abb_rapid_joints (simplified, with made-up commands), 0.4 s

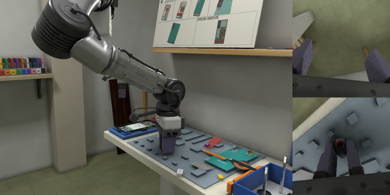R joints -24 65 -14 110 51 -64 22, 265 -463 19, 0 0 -100, -9 100 0, 21. L joints -19 52 -45 139 17 -86 62, 140 235 49, 0 0 -100, 0 100 0, 94. Torso joints 459. Base. Camera 122 -1128 314, 11 97 -21, 99 -11 1
T_ROB_R: MoveAbsJ [-24.3,65.2,-14.3,110.2,50.9,-64.2,22.1], v10, fine, tool0;
T_ROB_R: g_MoveTo 20.9;
T_ROB_L: MoveAbsJ [-19.1,51.9,-45.2,138.7,17.0,-86.4,61.9], v10, fine, tool0;
T_ROB_L: g_MoveTo 94.0;
Set_torso [458.6];
Set_base [0.0,0.0,0.0];

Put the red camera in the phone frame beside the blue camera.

T_ROB_R: g_MoveTo 14.9;
